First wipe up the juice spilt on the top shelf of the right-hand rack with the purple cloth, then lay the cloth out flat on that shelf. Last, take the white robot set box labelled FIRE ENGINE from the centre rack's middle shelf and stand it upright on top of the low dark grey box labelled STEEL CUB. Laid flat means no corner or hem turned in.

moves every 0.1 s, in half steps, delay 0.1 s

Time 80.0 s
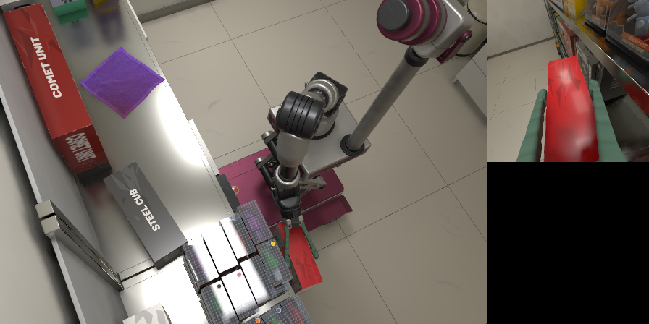C566 R588873325527556421405501468084e570752398

hold
hold
hold
R506496501
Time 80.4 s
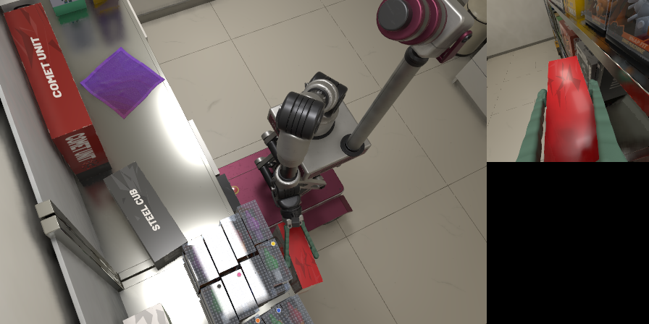C566 R588873325527555421405501468084e570752398

hold
hold
hold
R504496502
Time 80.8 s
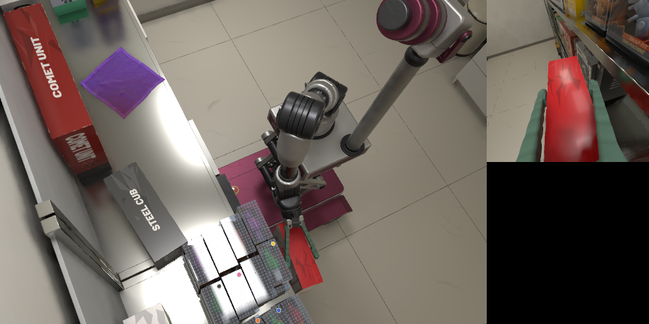C566 R588873325527555421405501468084e570752398

R504488502e481502502
R506472501e481486502
R507456502e481470502
R505444503e481460505
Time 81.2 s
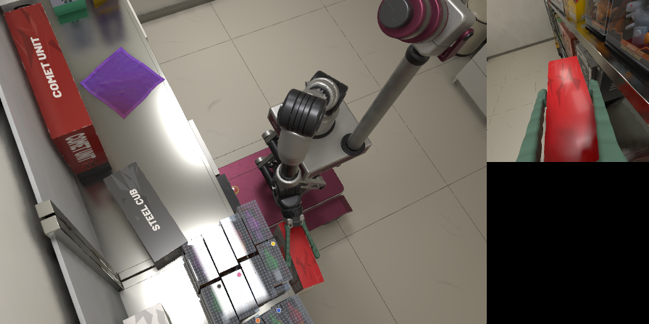C566 R588868324527555421405501468084e571747399

R504446502e480462503
R504454502e477468500
R504460502e476474496
R504464502e475476494
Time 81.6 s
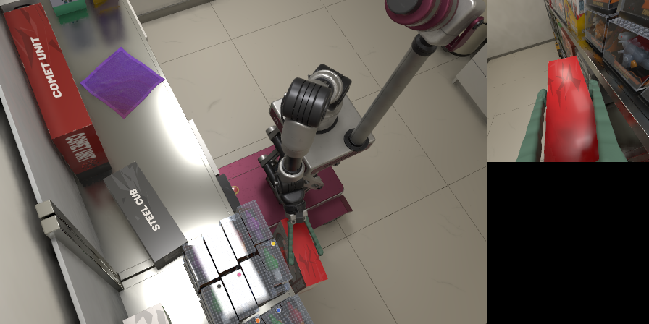C566 R588857325527555421405501468084e571736399

R504472502e473484488
Re473502488
hold
hold
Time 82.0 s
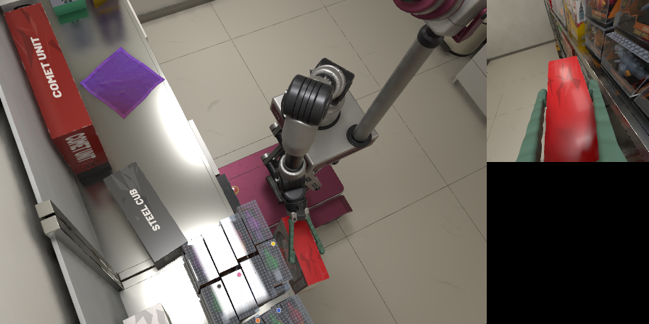C566 R588854324527555421405501468084e570733397

hold
hold
R497470512500494500500
R487444525502488499500
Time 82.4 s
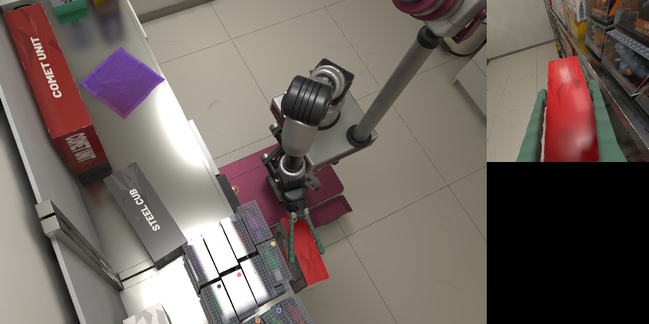C566 R587853325529555422406501466084e570732400

R477424538500486500500
R471414548498486501500
R472414555498486501500e496458582
R470416559498488501500e506462576
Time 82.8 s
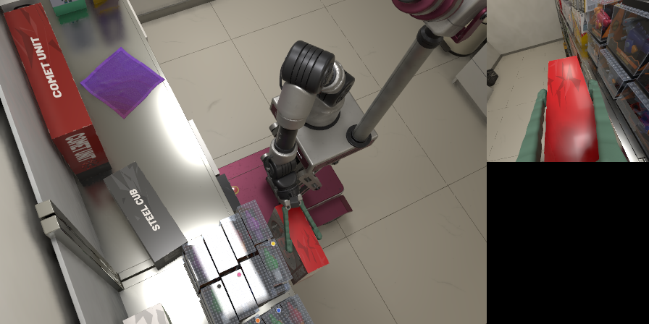C566 R581836335537556426410502456084e571719419

R470418562498492501500e511470570
R468422566498492501500e515474562
R470424569
R469426570498496501500
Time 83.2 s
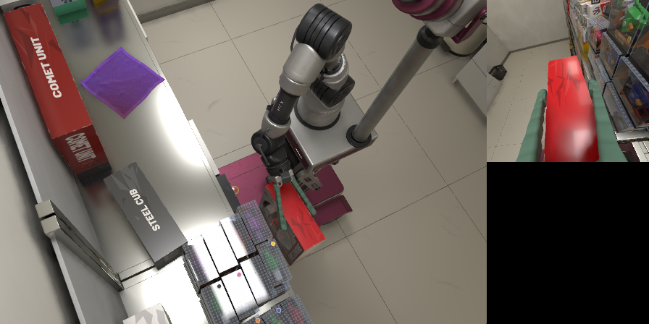C566 R574820348541556428413502451084e580710436

R465428573
R464430574
R463432572
R460432572
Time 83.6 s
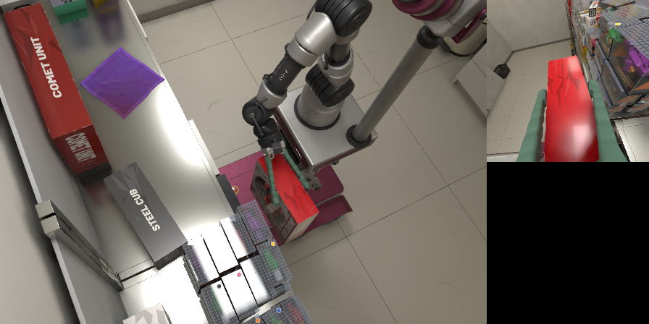C566 R566806364541556429413502451084e591706449

R454432571498502501500
R451432567497504500500
R443430560497504500500
R438430551498504501500
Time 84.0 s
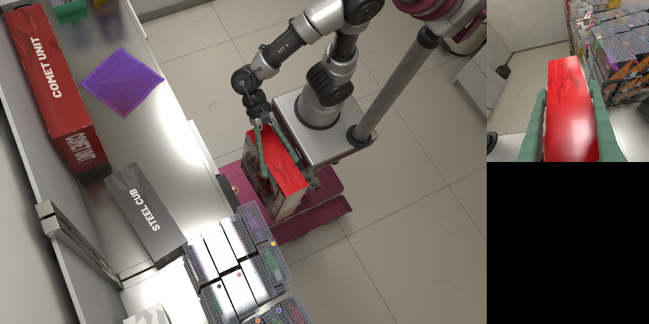C566 R555792378540556427412501453084e598705455

R432430536498504501500
R426430522498504501500
R421434506498504501500
R418436493497504500500
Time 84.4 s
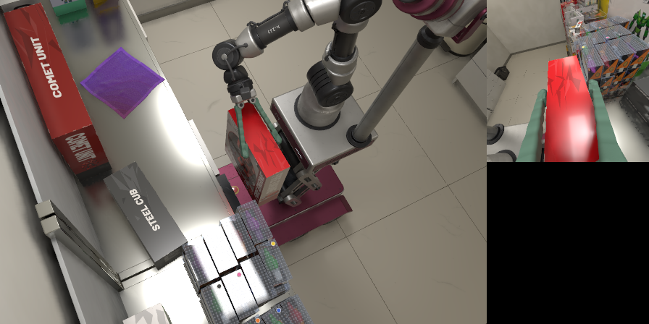C566 R539778383538557427411501455084e594705455

R418442480497504500500
R418444473498506501500
R422450465
R421452460498506501500
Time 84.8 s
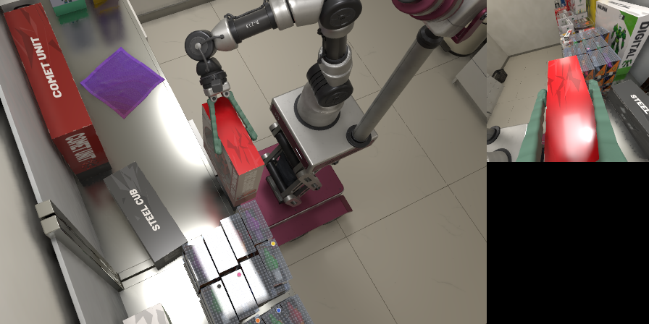C566 R521767377536557426410501457084e581708450

R420458456497506500500
R419462452498506501500
R421468450498508501500
R421472450497510502500
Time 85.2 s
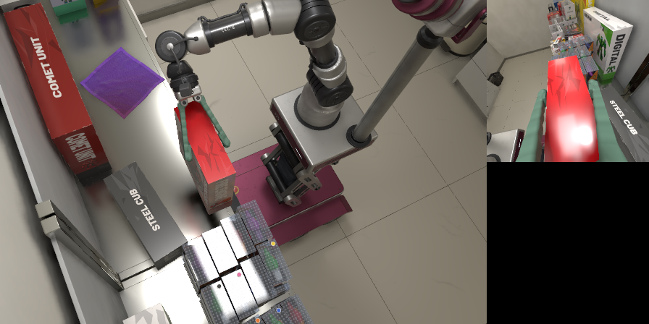C566 R502759367533557425408502460084e566714444

R419478452496512501500
R417484453497514500500
R415494453500514500500
R417502453498514501500
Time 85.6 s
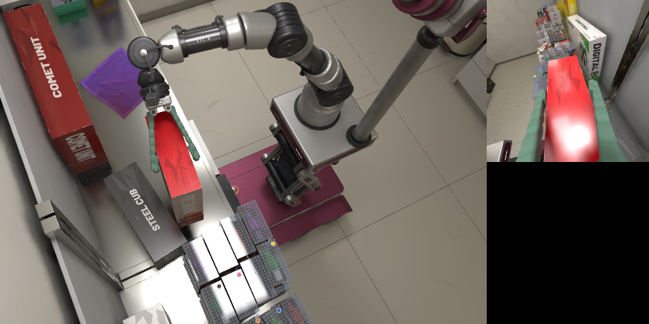C566 R483756356527557422405501468084e550724437

R424514455498516501500
R431524460497516500500
R452530471499510498500
R475530481500506497500
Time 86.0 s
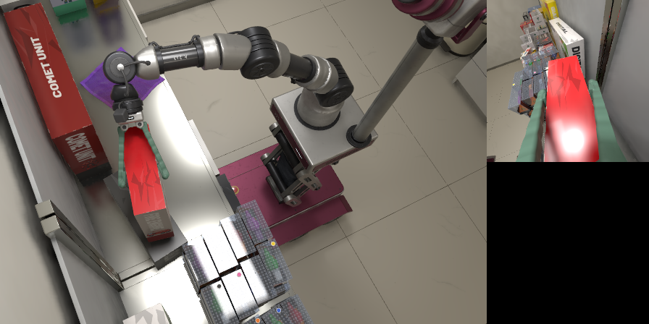C566 R466760347521556420403502476084e536738430

R496518495
hold
hold
hold
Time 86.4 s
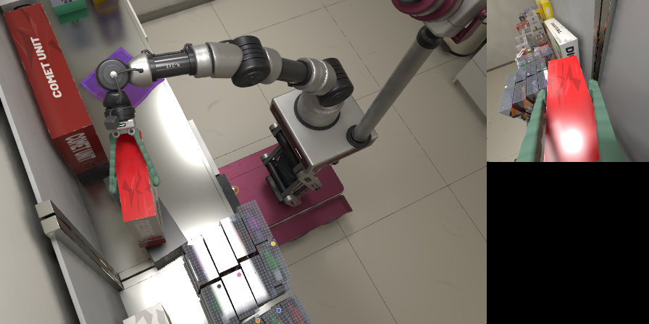C566 R464761345519556419403501478084e534741429

hold
R515512506
R516514508
R513518510499502498500
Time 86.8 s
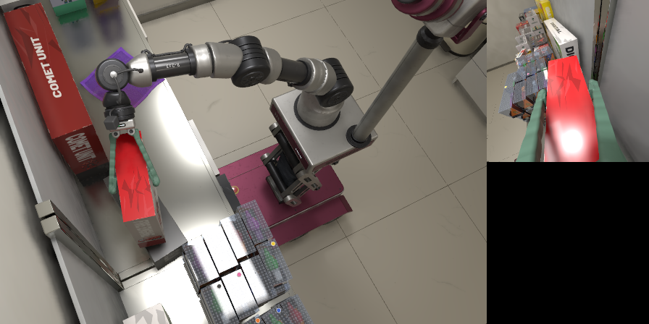C566 R464762345519556420403501478084e534741429

R510522510
R510522510502502499500
R512524509
R513518507
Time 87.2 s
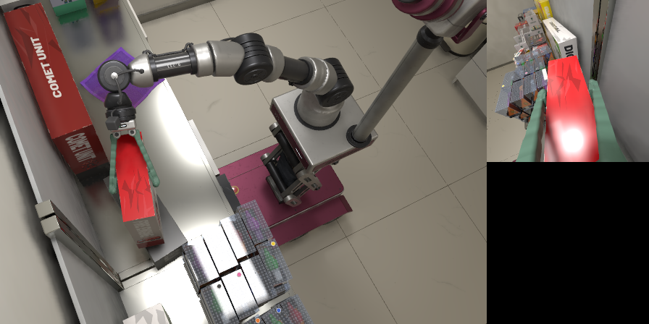C566 R463764345518556419402500478084e536739430

R513514507500500497500
hold
hold
hold
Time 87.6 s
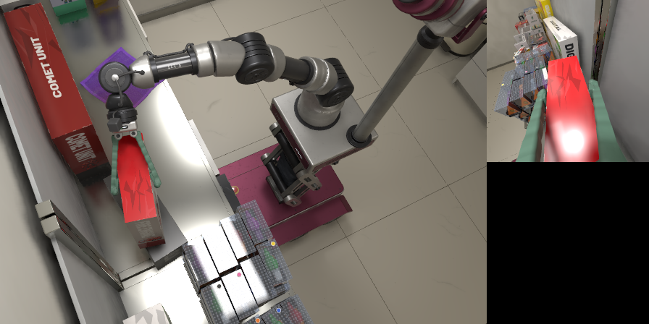C566 R464766346519556419402500478084e536739430

hold
R511504507
hold
R508502507
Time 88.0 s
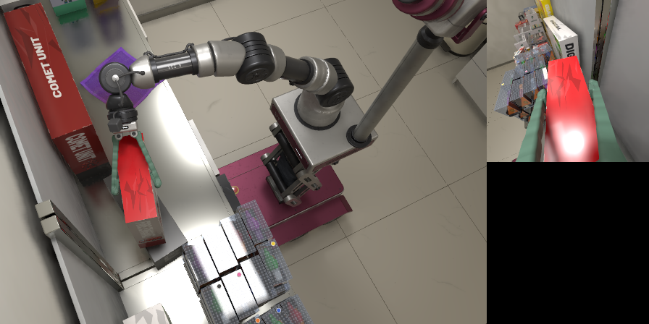C566 R464766346518556419402500478084e537738430

hold
R507502505500500500512
R507500505
hold
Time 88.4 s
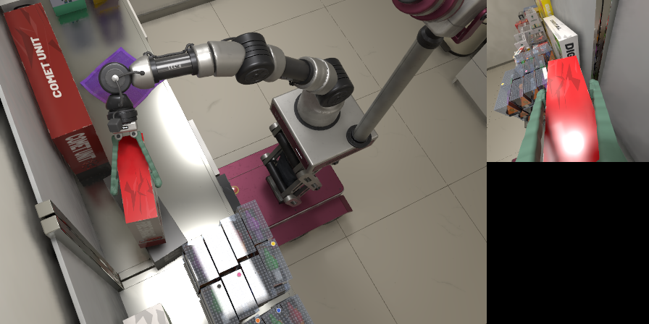C566 R464765346518556419403500477096e536739429

R511502504499502498500
R511504504
R506488511496502498500
R500468520490504497500
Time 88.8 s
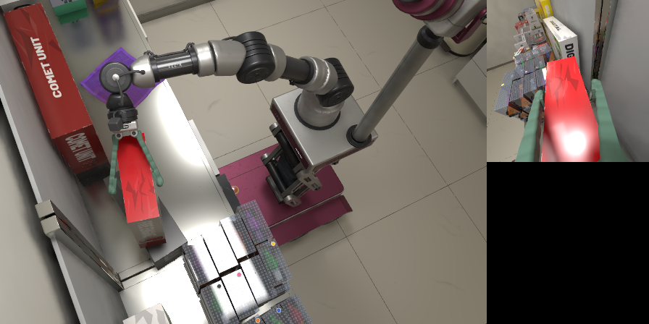C566 R464764346518555418402500478096e536738430

R502456532490506497500
R508450539492506499500
R518450552494508499500
R531454572501512502500
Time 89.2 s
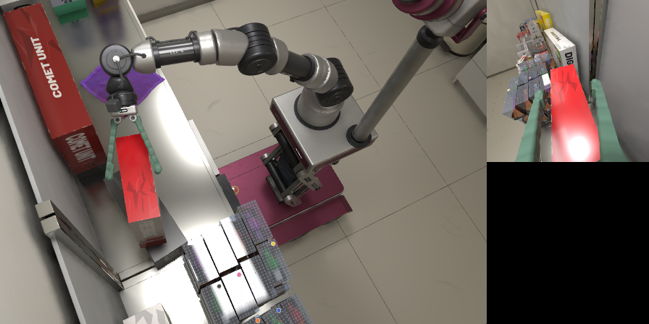C566 R464754354515549414401500483096e541732436

R539458586507514502500
R543458588508514501500
R535466571508512501500
R524478550507508499500
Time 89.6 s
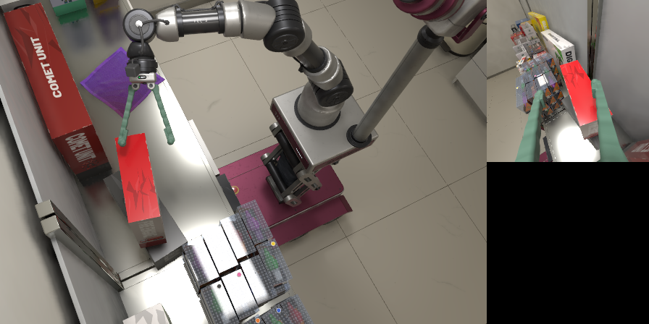C566 R472746372504554416400499495096e557719444

R515488529504504499500
R510496513
R505498503
hold
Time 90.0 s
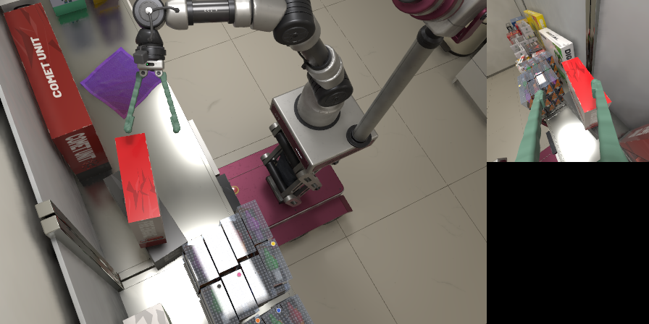C566 R473745375503555416400500496096e559717445

hold
hold
hold
hold
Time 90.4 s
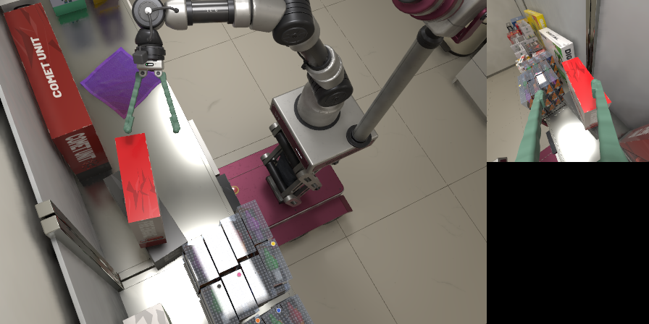C566 R473745374504555416400500496096e559717445

hold
hold
hold
hold
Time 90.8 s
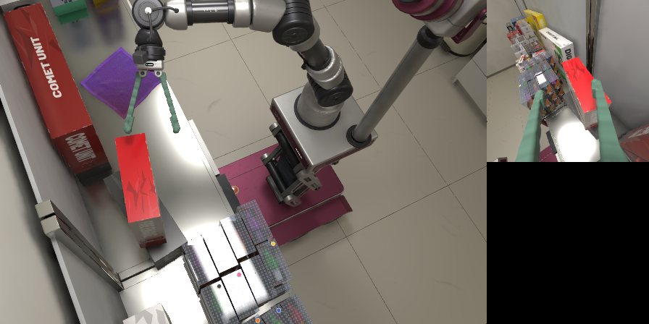C566 R473745374504555416400500496096e559717445

hold
hold
hold
hold
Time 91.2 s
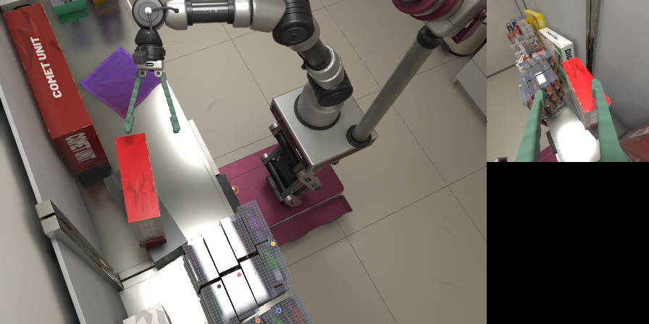C566 R473745374504555416400500496096e559717445

hold
hold
hold
hold
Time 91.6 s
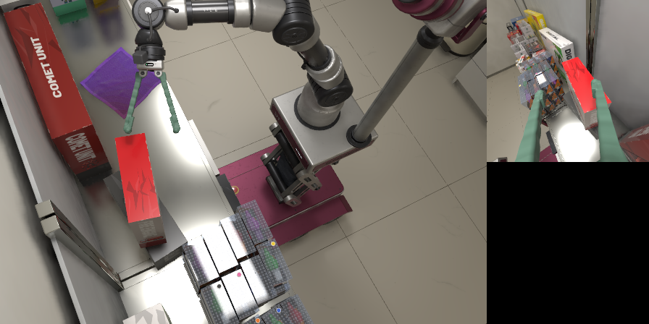C566 R473745374504555416400500496096e559717445

done
